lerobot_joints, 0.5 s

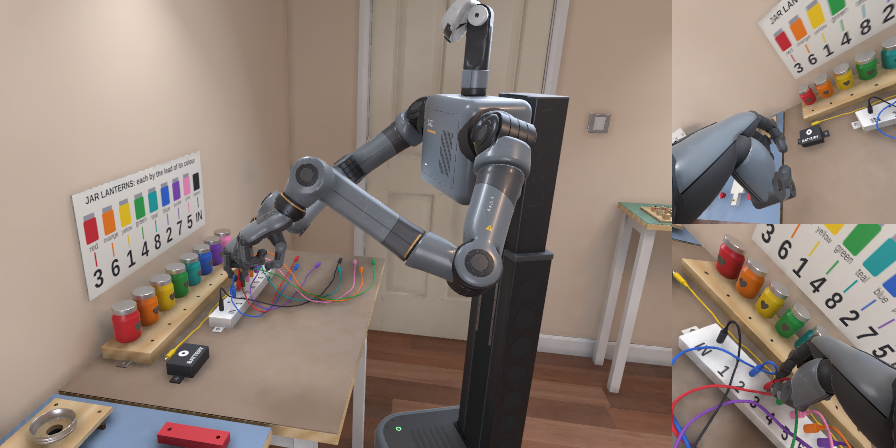R joints 45 31 -64 84 17 -71 78, 643 -81 73, -1 -3 -100, 98 -20 0, 0, tips 24 40 123, 25 59 122, 6 44 75, -13 40 66. L joints 20 35 -15 115 23 -87 32, 592 249 228, 1 0 -100, -100 -2 -1, 8, tips 17 -29 108, 25 -64 109, 6 -43 75, -13 -40 67. Torso joints 733. Base. Camera 597 1140 617, -17 -93 -31, -98 17 1
{"right_j1.pos": 44.6, "right_j2.pos": 30.6, "right_j3.pos": -64.3, "right_j4.pos": 83.6, "right_j5.pos": 17.1, "right_j6.pos": -70.6, "right_j7.pos": 78.0, "right_grip.pos": 0, "right_thumb_x.pos": 23.8, "right_thumb_y.pos": 40.4, "right_thumb_z.pos": 122.7, "right_index_x.pos": 24.6, "right_index_y.pos": 58.9, "right_index_z.pos": 122.5, "right_middle_x.pos": 5.6, "right_middle_y.pos": 44.0, "right_middle_z.pos": 74.6, "right_ring_x.pos": -13.1, "right_ring_y.pos": 40.3, "right_ring_z.pos": 66.3, "left_j1.pos": 19.5, "left_j2.pos": 34.9, "left_j3.pos": -15.1, "left_j4.pos": 114.6, "left_j5.pos": 23.2, "left_j6.pos": -86.8, "left_j7.pos": 31.6, "left_grip.pos": 8, "left_thumb_x.pos": 17.2, "left_thumb_y.pos": -29.0, "left_thumb_z.pos": 107.9, "left_index_x.pos": 25.5, "left_index_y.pos": -63.7, "left_index_z.pos": 108.9, "left_middle_x.pos": 5.6, "left_middle_y.pos": -43.4, "left_middle_z.pos": 74.9, "left_ring_x.pos": -13.1, "left_ring_y.pos": -40.3, "left_ring_z.pos": 66.7, "t1.pos": 732.9, "forward.pos": 0.0, "left.pos": 0.0, "turn_left.pos": 0.0}

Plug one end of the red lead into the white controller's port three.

{"right_j1.pos": 44.7, "right_j2.pos": 30.5, "right_j3.pos": -65.0, "right_j4.pos": 82.9, "right_j5.pos": 17.3, "right_j6.pos": -69.9, "right_j7.pos": 78.3, "right_grip.pos": 0, "right_thumb_x.pos": 25.8, "right_thumb_y.pos": 47.4, "right_thumb_z.pos": 120.7, "right_index_x.pos": 24.6, "right_index_y.pos": 53.0, "right_index_z.pos": 120.5, "right_middle_x.pos": 5.6, "right_middle_y.pos": 43.9, "right_middle_z.pos": 74.6, "right_ring_x.pos": -13.1, "right_ring_y.pos": 40.3, "right_ring_z.pos": 66.4, "left_j1.pos": 19.8, "left_j2.pos": 34.9, "left_j3.pos": -15.1, "left_j4.pos": 114.4, "left_j5.pos": 23.3, "left_j6.pos": -86.8, "left_j7.pos": 31.6, "left_grip.pos": 8, "left_thumb_x.pos": 17.3, "left_thumb_y.pos": -29.1, "left_thumb_z.pos": 107.9, "left_index_x.pos": 25.0, "left_index_y.pos": -63.7, "left_index_z.pos": 108.2, "left_middle_x.pos": 5.6, "left_middle_y.pos": -43.9, "left_middle_z.pos": 74.3, "left_ring_x.pos": -13.1, "left_ring_y.pos": -40.6, "left_ring_z.pos": 66.6, "t1.pos": 732.3, "forward.pos": 0.1, "left.pos": 0.0, "turn_left.pos": 0.0}
